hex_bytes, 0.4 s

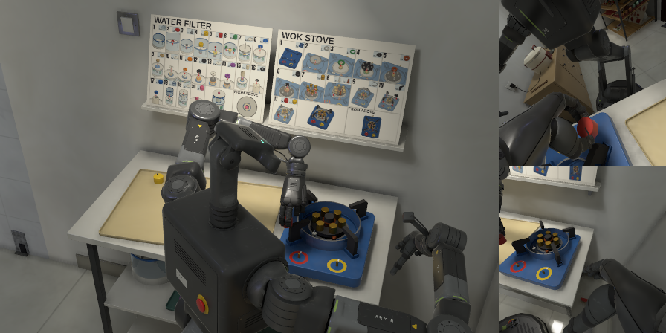R 411 1109 1199, -49 86 9, 36 11 92, 96, tips 15 -12 123, 21 106 124, 4 106 125, -13 107 122, -28 104 102. L 119 1139 1412, -1 100 1, 17 0 99, 29, tips 16 -24 124, 25 -68 126, 6 -68 125, -10 -43 56, -22 -41 51. Base. Camera 1309, 0 56 83, 100 0 0

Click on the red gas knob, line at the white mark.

7FD7FD7FF8008008000008008008008008008008008008008008008008008008006466C49E87E47F1B3CDB5800800800800800800800800800800800800800800800800800800
